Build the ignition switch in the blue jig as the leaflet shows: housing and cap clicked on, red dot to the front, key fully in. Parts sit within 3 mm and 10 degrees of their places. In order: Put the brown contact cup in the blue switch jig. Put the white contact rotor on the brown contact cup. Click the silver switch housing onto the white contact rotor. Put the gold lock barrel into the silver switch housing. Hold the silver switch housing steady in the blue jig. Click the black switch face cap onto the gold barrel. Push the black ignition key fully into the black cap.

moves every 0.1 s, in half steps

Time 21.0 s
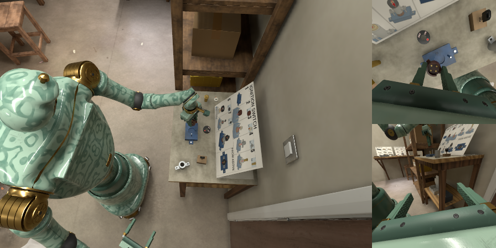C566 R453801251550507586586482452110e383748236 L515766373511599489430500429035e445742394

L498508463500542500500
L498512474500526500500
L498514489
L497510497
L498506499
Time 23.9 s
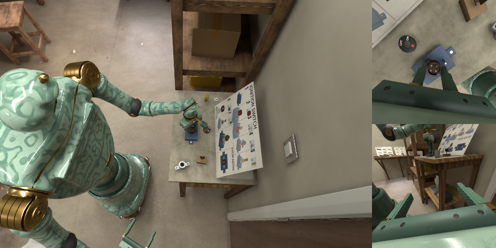C566 R453801251550507586586482452110e383748236 L514778369509599488419500442035e441745387

L499502502
L500506500
L498508499
L498508499
L500506500
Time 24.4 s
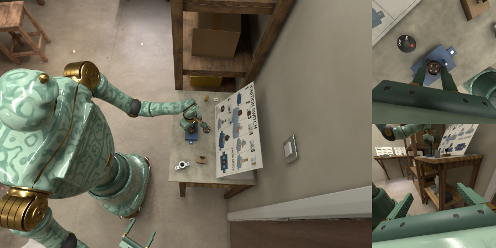C566 R453801251550507586586482452110e383748236 L514780369509599487419500442035e441745386

L500506500
L500506500
hold
hold
hold
L497502501499500502510
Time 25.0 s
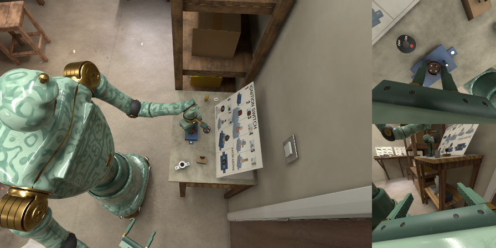C566 R453801251550507586586482452110e383748236 L514781369509599487419500442035e440746385

L497502501499500502508
hold
L500498500
hold
hold
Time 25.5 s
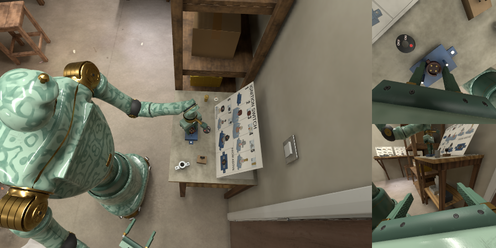C566 R453801251550507586586482452110e383748236 L514781369508599487419499442043e440746385

hold
L500492500
L500484500
L500472500
L499460502
L502450505500496500500
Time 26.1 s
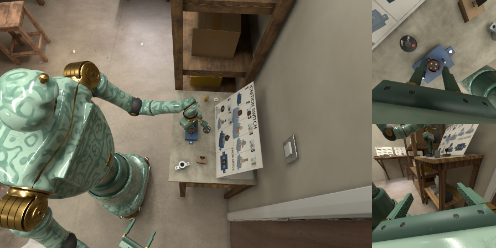C566 R453801251550507586586482452110e383748236 L514775369509599487419500442043e442744388

L507444511499492497500
L519444532497482497500
L530448553496472499500
L538462566496466499500
L540474573495466496500
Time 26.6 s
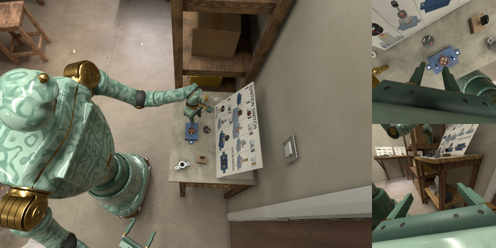C566 R453801251550507586586482452110e383748236 L520762379513598487432500427043e449740396

L544486575496466494500e518486508
L546492575498466495500e521484501
L547500578499464496500e524484491
L548508576500464494500
L549514572500466494500
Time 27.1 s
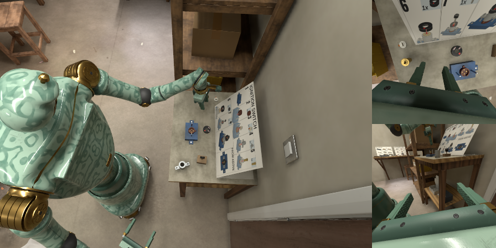C566 R453801251550507586586482452110e383748236 L533760400521597490460499409043e455735395

L552520571500466494500
L553528567500464494500
L554536563502464494500
L554546553503466492500
L551550543503468492500
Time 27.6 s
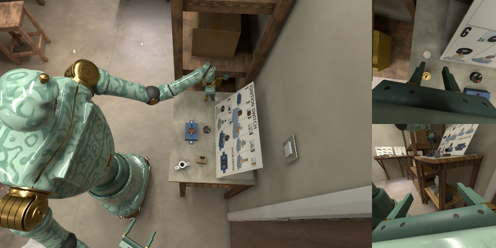C566 R453801251550507586586482452110e383748236 L548769418528596497491499400043e466725392

L540546526502476494500
L528536512504488495500
L516522501503496497500
L508510501
L502504501
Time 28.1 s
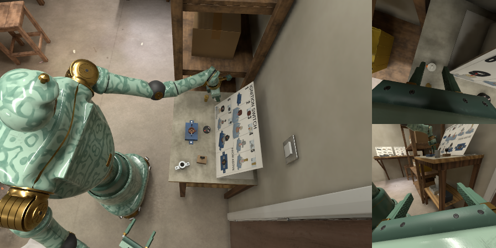C566 R453801251550507586586482452110e383748236 L555777422530595501503500400043e471718394

hold
hold
hold
hold
L499504502500498500473
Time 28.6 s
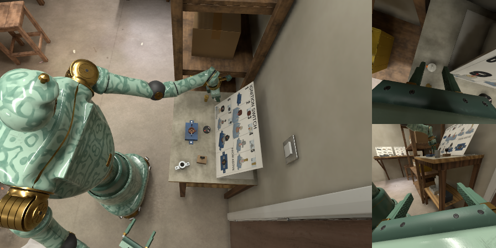C566 R453801251550507586586482452110e383748236 L555778422531595502503501400043e471718394

L499510504498498499500
L499516504
L499522502
L498520499
L498514499
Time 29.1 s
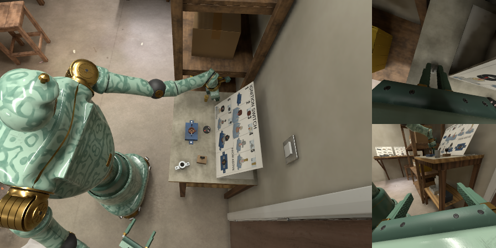C566 R453801251550507586586482452110e383748236 L554783422531595501504500400016e471717396

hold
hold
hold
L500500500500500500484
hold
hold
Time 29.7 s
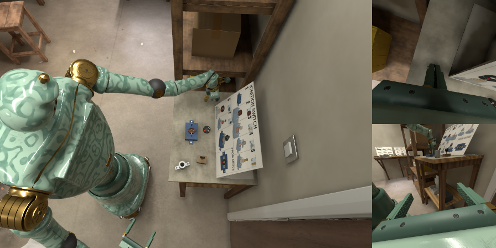C566 R453801251550507586586482452110e383748236 L554783422531595501504500400003e471717396

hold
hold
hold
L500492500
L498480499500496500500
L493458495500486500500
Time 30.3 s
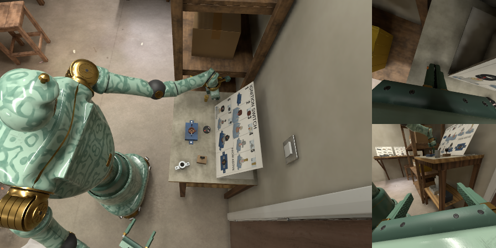C566 R453801251550507586586482452110e383748236 L554780422531595502507500400003e471718395

L486438485502472501500
L471430467502458501500
L458434451499448502500e468542445
L450446438499444502500
L445458432501442503500
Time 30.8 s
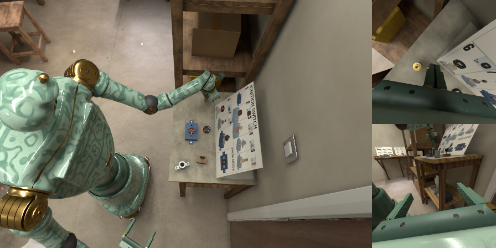C566 R453801251550507586586482452110e383748236 L544764410529595515547499412003e463729381

L443470427501442503500
L440480422501442503500
L438490421501444503500
L438496421501444503500
L436504421499442504500e466512452
